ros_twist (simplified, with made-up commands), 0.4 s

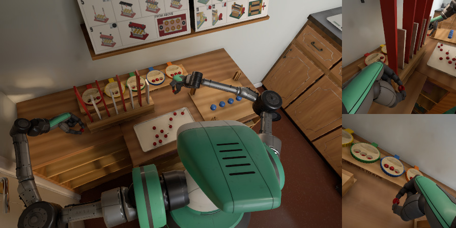R 603 -38 73, -3 15 -99, 99 11 -1, 5, tips 15 34 124, 16 62 125, 7 45 64, -10 42 57, -22 41 52. L 438 447 109, -26 -53 -81, -89 45 -1, 5, tips 15 -32 124, 16 -60 126, 7 -45 64, -10 -41 58, -22 -42 53. Base. Camera -6 211 923, 47 -20 -86, -24 -97 9

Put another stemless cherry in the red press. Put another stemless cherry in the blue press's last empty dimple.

right_twist: {linear: {x: 0.114, y: 0.038, z: -0.001}, angular: {x: 0.00, y: 0.00, z: 0.00}}
right_gripper: {position: 0.000}
right_thumb: {thumb_x: 0.000, thumb_y: 0.000, thumb_z: 0.000}
right_index: {index_x: 0.000, index_y: 0.000, index_z: 0.000}
right_middle: {middle_x: 0.000, middle_y: 0.000, middle_z: 0.000}
right_ring: {ring_x: 0.000, ring_y: 0.000, ring_z: 0.000}
right_little: {little_x: 0.000, little_y: 0.000, little_z: 0.000}
left_twist: {linear: {x: 0.223, y: 0.025, z: -0.010}, angular: {x: 0.01, y: 0.03, z: 0.25}}
left_gripper: {position: 0.000}
left_thumb: {thumb_x: 0.000, thumb_y: 0.000, thumb_z: 0.000}
left_index: {index_x: 0.000, index_y: 0.000, index_z: 0.000}
left_middle: {middle_x: 0.000, middle_y: 0.000, middle_z: 0.000}
left_ring: {ring_x: 0.000, ring_y: 0.000, ring_z: 0.000}
left_little: {little_x: 0.000, little_y: 0.000, little_z: 0.000}
cmd_vel: {linear: {x: 0.000, y: 0.000}, angular: {z: 0.000}}
